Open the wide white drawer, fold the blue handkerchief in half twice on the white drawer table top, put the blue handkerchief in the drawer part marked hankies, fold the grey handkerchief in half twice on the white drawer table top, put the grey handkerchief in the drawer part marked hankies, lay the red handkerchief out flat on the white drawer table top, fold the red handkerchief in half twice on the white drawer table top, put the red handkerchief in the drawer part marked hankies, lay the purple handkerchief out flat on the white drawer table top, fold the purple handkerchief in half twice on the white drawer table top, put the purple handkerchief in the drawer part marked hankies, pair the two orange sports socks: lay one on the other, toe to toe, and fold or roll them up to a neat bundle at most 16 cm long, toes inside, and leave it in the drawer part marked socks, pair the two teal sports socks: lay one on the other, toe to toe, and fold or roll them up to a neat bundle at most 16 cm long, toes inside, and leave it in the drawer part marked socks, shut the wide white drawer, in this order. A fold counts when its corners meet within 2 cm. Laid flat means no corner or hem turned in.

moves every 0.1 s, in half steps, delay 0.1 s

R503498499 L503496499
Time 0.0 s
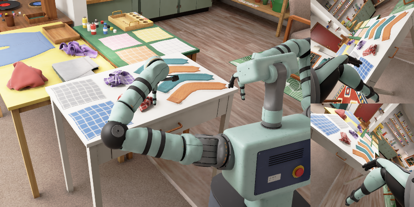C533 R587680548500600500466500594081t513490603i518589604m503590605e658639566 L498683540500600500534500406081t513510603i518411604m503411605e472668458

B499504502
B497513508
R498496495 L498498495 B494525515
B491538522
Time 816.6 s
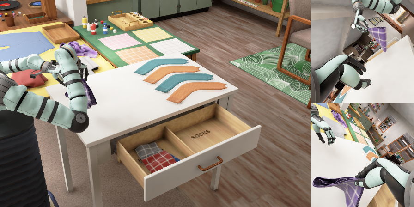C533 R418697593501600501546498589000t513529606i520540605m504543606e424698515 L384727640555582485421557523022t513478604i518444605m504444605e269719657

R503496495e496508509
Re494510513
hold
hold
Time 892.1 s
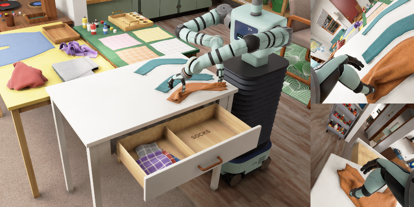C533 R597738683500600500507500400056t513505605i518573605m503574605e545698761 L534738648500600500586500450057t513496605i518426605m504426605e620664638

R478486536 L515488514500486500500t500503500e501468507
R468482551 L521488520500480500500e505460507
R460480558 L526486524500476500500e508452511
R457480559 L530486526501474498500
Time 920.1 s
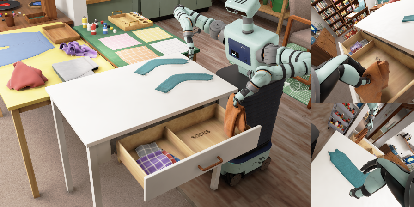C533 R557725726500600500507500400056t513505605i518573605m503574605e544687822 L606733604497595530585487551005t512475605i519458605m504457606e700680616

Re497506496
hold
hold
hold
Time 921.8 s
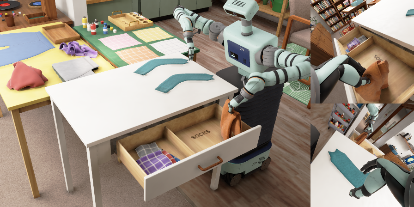C533 R557725726500600500507500400056t513505605i518573605m503574605e545687822 L600741600503594535584479550005t512475605i519458605m504457606e689682611

L474510485501500498500e458496490
L476512486501500498500
L478514487
L479516488
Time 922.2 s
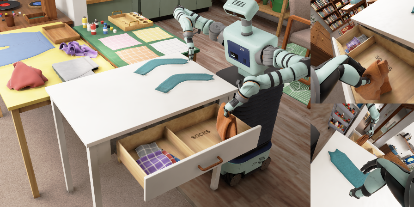C533 R557725726500600500507500400056t513505605i518573605m503574605e545687822 L595744597505593535584477549005t512475605i519458605m504457606e683681610

L479514488
L479516488
L479516489
L479516489
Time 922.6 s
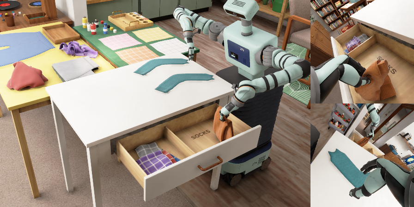C533 R557725726500600500507500400056t513505605i518573605m503574605e545687822 L590748594505593535584477549005t512475605i519458605m504457606e677683608

L479518488
L479518488
L481518488
L481518488497500501500
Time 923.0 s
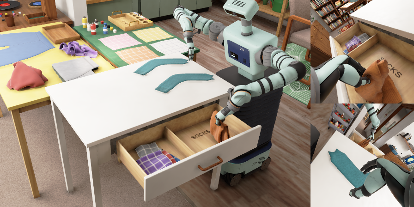C533 R557725726500600500507500400056t513505605i518573605m503574605e545687822 L585753591505593535584477549005t512475605i519458605m504457606e670685607

L480518490496500500500
L480518490496500500500
L480518490495500502500
L480518490495500502500
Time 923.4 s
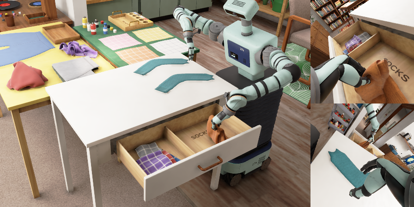C533 R557725726500600500507500400056t513505605i518573605m503574605e545687822 L580757588505594534584477550005t512475605i519458605m504457606e665688607

L482518491496500500500
L483520489496500500500
L483520489496500500500
L482520491495502502500
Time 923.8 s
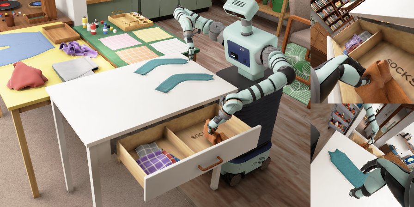C533 R557725726500600500507500400056t513505605i518573605m503574605e545687822 L576762585505595531584479550005t512475605i519458605m504457606e659691607

L484520492493502501500
L484522492493500501500
L485522490494500499500
L485522490494500499500
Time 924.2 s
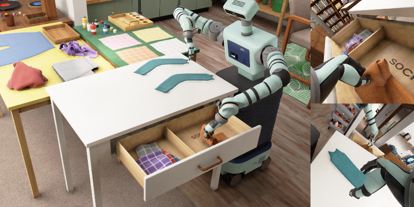C533 R557725726500600500507500400056t513505605i518573605m503574605e545687822 L572768583505596527584481550005t512475605i519458605m504457606e654695607

L486522493493500501500
L486522493493502501500e470516507
L486524493492502498500
L487524494490500497500
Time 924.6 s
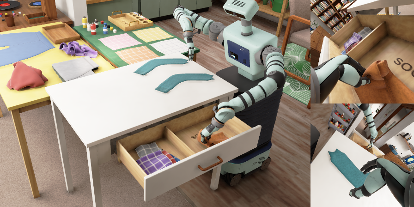C533 R557725726500600500507500400056t513505605i518573605m503574605e545687822 L567774580506597522585483550005t512475605i519458605m504457606e647699608

L489524495489500499500
L491518496492502498500
L494512499
L498502499497500501500
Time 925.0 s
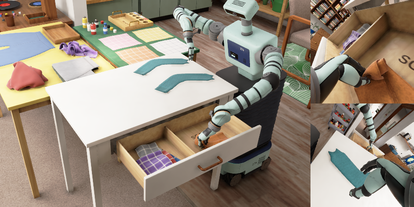C533 R557725726500600500507500400056t513505605i518573605m503574605e545687822 L565780578508598516585485550005t512475605i519458605m504457606e643702609

hold
hold
hold
L501498503
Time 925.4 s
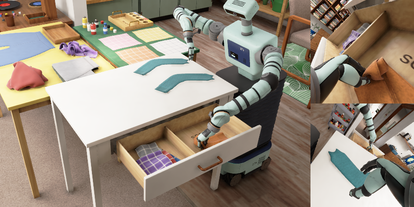C533 R557725726500600500507500400056t513505605i518573605m503574605e545687822 L565780578508599515585486551005t512475605i519458605m504457606e643702609

Lt503476491i498512495m500507496
Lt501491497i499497500m499494499
Lt500507499i500483501m499484500
Lt500512499i498480500m499480500
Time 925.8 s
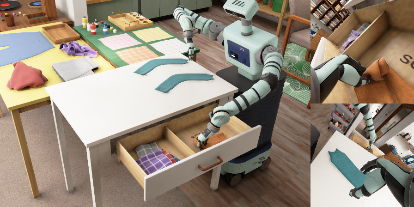C533 R557725726500600500507500400056t513505605i518573605m503574605e545687822 L564780578508599515585486551008t513474605i520455606m504453606e643702609

Lt500515500i498481499m500483499
Lt500509500m500491499
Lt500503500i499495499
hold
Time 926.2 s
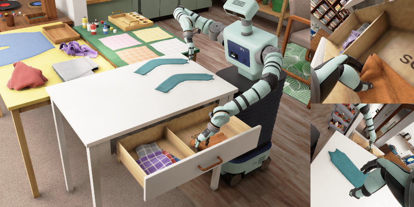C533 R557725726500600500507500400056t513505605i518573605m503574605e545687822 L565780578508599515585486551041t512487605i518434605m503434605e643702609

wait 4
L500494500
hold
L499496502
L500496500
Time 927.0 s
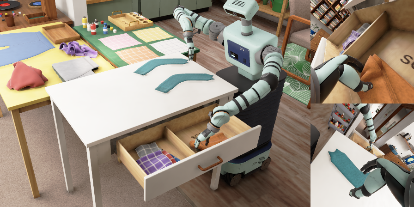C533 R557725726500600500507500400056t513505605i518573605m503574605e545687822 L564780578508599515585485551041t512487605i518434605m503434605e643702610

L498490499
L496482498
L496474498497500501500
L499470502496500500500
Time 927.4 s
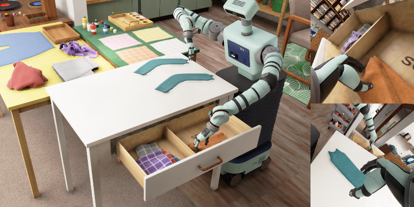C533 R557725726500600500507500400056t513505605i518573605m503574605e545687822 L563779577508599515585486551041t512487605i518434605m503434605e642702610

L503464504493500501500
L504458504490500502500
L506460505487500503500
L505468507490502502500
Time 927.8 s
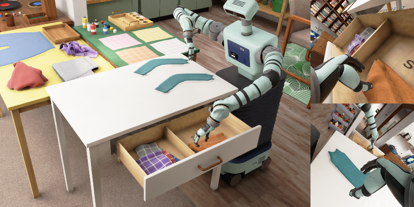C533 R557725726500600500507500400056t513505605i518573605m503574605e545687822 L563771577507599510585489551041t512487605i518434605m503434605e644697609

L516478508490502502500
L530488511488502501500e521472497
L548494515489502499500e533470496
L564494520491504500500e550474494
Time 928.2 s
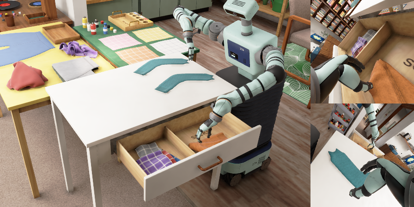C533 R557725726500600500507500400056t513505605i518573605m503574605e545687822 L567767578505600501586495551041t512487605i518434605m503434605e649690609

L572494522491504500500
L572496522491502500500
L564500519493502501500
L554504513496502500500
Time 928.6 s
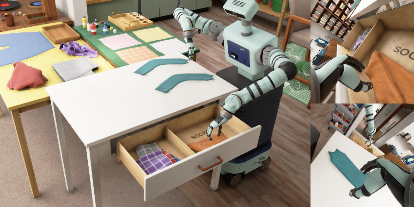C533 R557725726500600500507500400056t513505605i518573605m503574605e545687822 L582766583504600492587500549041t512487605i518434605m503434605e666685607

L544510511
L538516508499500497500
L535524506
L530530506
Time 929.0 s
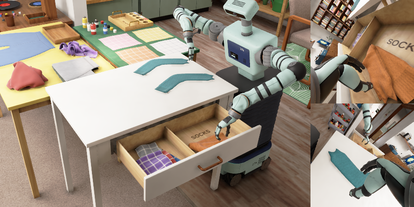C533 R557725726500600500507500400056t513505605i518573605m503574605e545687822 L591769584505599490587500549041t512487605i518434605m503434605e672686607

L522524504
hold
L504498502
hold
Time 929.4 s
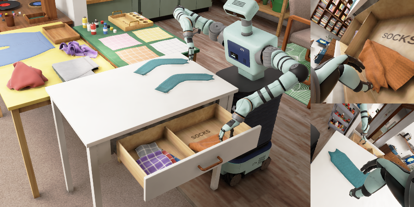C533 R557725726500600500507500400056t513505605i518573605m503574605e545687822 L595774585505599490587500549041t512487605i518434605m503434605e674688607

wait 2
L500502500
L499508502
L499514502502500501500
L499518502
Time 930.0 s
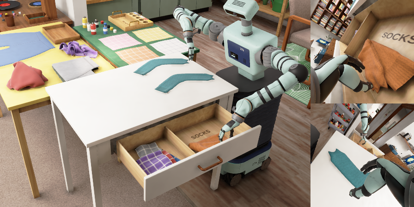C533 R557725726500600500507500400056t513505605i518573605m503574605e545687822 L595776585505599491587500549041t512487605i518434605m503434605e673689607

L500520500
L502520501502502501500
L500518500
L500518500
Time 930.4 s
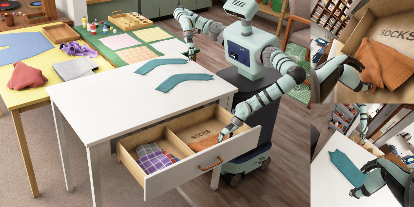C533 R557725726500600500507500400056t513505605i518573605m503574605e545687822 L595781585505600492588500548041t512487605i518434605m503434605e671691606

L499512502
L501508503501500503500
hold
L502498501
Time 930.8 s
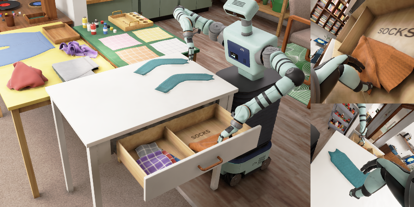C533 R557725726500600500507500400056t513505605i518573605m503574605e545687822 L595784585504600493588500548041t512487605i518434605m503434605e671693606

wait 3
L502498501
L502500501
hold
Li500501501
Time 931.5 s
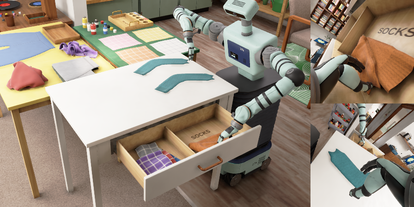C533 R557725726500600500507500400056t513505605i518573605m503574605e545687822 L595784585504600493588500548041t512487605i518434605m503434605e671693606

L502500501
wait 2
Lt500497500i500504500m500503500
Lt500495500i500506499m500505500
Lt500495500i500507499m500505500
Lt500495500i500506500m500505500
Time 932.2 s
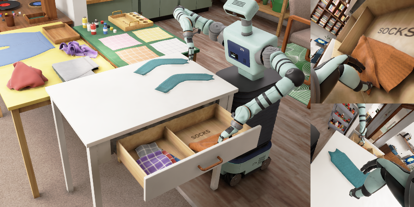C533 R557725726500600500507500400056t513505605i518573605m503574605e544687822 L595784585503600493588501548036t513485605i518437606m503436605e671694606

Lt500496500i500505500m500505500
Lt500496500i500505500m500505500
Lt500496500i500506500m500505500
L501498503t500495500i500506500m500505500
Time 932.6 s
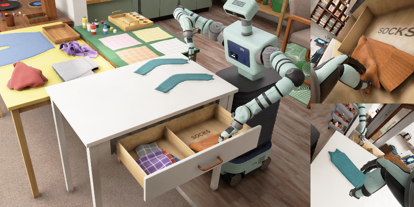C533 R557725726500600500507500400056t513505605i518573605m503574605e545687822 L595784585503600493588501548025t513480605i518442606m503443605e671694606

Lt500495500i500506500m500505500
Lt500495500i500507500m500505500
L502500501t500495500i500507500m500505500
Lt500495500i500507500m500505500
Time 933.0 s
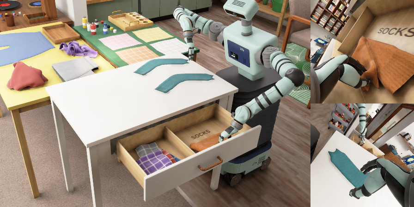C533 R557725726500600500507500400056t513505605i518573605m503574605e545687822 L594784585503600493588501548014t513475605i518449606m503448605e671693606

Lt500494500i500508499m500505500
L504500502t500494500i500508499m500506500
Lt500493500i500508498m500506500
Lt500491499i500504499m500506499
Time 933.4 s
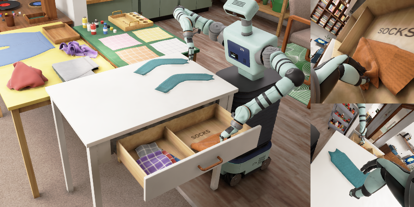C533 R557725726500600500507500400056t513505605i518573605m503574605e545687822 L595784585503600493588501548004t513472606i518455606m503454606e671693606

L502498501t500495498m500507499
Lt500488497i499507498m500504498
L502500501t501480493i498513495m501506496
Lt502473489i497517492m501508495
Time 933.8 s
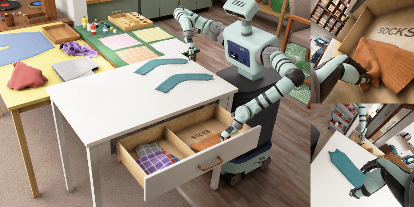C533 R557725726500600500507500400056t513505605i518573605m503574605e545687822 L595784585503600493588500548002t513471606i518456606m503457606e671693606

Lt502472489i498518492
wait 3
L502500501
hold
hold
L500490500
L497482501500498500500
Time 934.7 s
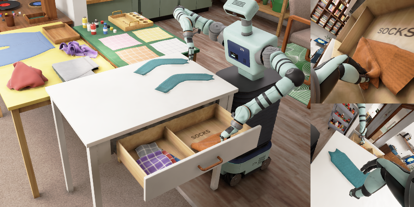C533 R557725726500600500507500400056t513505605i518573605m503574605e544687822 L595784585504600493588500548001t512470606i517457606m502457606e671693606

L496472500500496500500
L493464501
L490464502502496501500
L487466500502496501500
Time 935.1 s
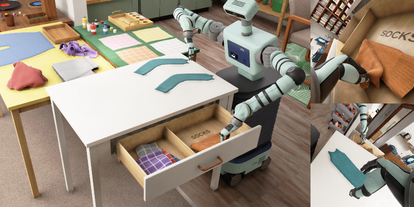C533 R557725726500600500507500400056t513505605i518573605m503574605e545687822 L593779585504600493587500549001t512470606i517457606m502457606e671691606

L485466499502496501500
L482466500502494501500
L478466500502494501500
L476468499502496501500
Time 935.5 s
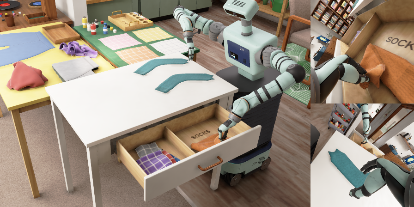C533 R557725726500600500507500400056t513505605i518573605m503574605e545687822 L589772584503600495585500553001t512470606i517457606m502457606e670687607

L476470499502496501500
L475472496501494503500
L474476498501494503500
L472478497502494501500
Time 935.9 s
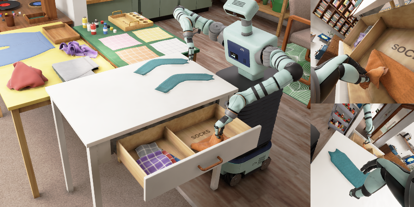C533 R557725726500600500507500400056t513505605i518573605m503574605e545687822 L584767584503600496583500556001t512470606i517457606m502457606e667686607

L470480494500494500500
L466482492499494502500e460492505
L462482492501494503500e459494506
L460482491502492501500
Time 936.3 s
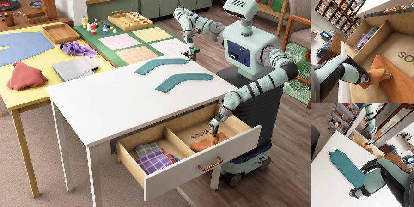C533 R557725726500600500507500400056t513505605i518573605m503574605e545687822 L576762582502600497580500560001t512470606i517457606m502457606e659684608

L462484490502492501500
L464484491501492503500
L470488496501492503500
L478492500499494502500
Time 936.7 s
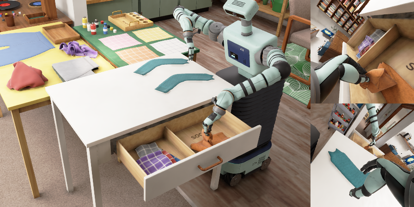C533 R557725726500600500507500400056t513505605i518573605m503574605e545687822 L568760580501600499577500564001t512470606i517457606m502457606e653685609

L489496504499496502500
L501502507499496502500
L509512513500496500500
L515524519500496500500
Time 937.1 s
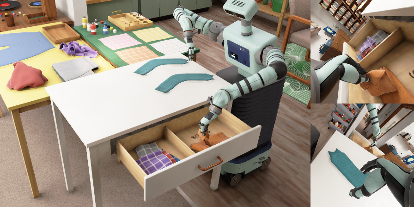C533 R557725726500600500507500400056t513505605i518573605m503574605e545687822 L565760581500600499574500567001t512470606i517457606m502457606e650686609

L520530519500496500500
L521532520
L520530519500498500500
L517528515
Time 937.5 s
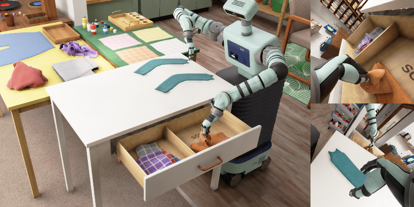C533 R557725726500600500507500400056t513505605i518573605m503574605e545687822 L568767584501600499572500569001t512470606i517457606m502457606e651687609

L515528514
L515528514
L516528513
L515526510e496508500
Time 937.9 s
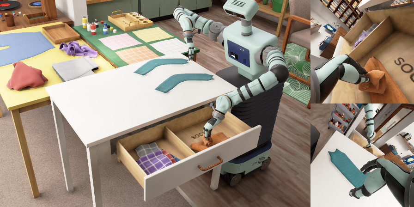C533 R557725726500600500507500400056t513505605i518573605m503574605e545687822 L572773587501600499572500569001t512470606i517457606m502457606e652690608

L513522509e496508500
L508514506
L505506503
hold
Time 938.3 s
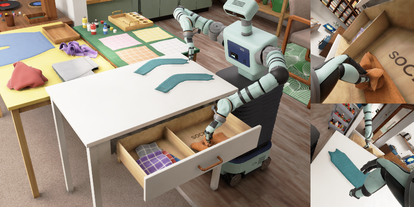C533 R557725726500600500507500400056t513505605i518573605m503574605e545687822 L574779589500600499572500569001t512470606i517457606m502457606e652692608

hold
hold
L509496509
L514496516502500501500
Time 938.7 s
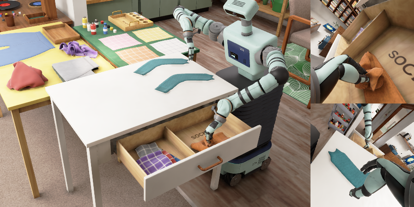C533 R557725726500600500507500400056t513505605i518573605m503574605e545687822 L574779589501600499572500569001t512470606i517457606m502457606e652692608

L516496517
L515496514
L511496510
hold
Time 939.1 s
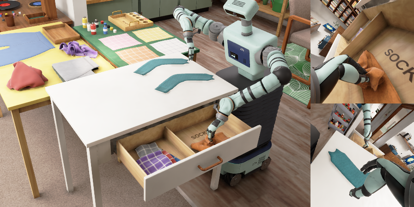C533 R557725726500600500507500400056t513505605i518573605m503574605e545687822 L577779592500600500572500569001t512470606i517457606m502457606e655691607

hold
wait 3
Lt503474490i499516493m502508496
Lt502486494i500504498m501499498
Lt501506499i501487501m501490499
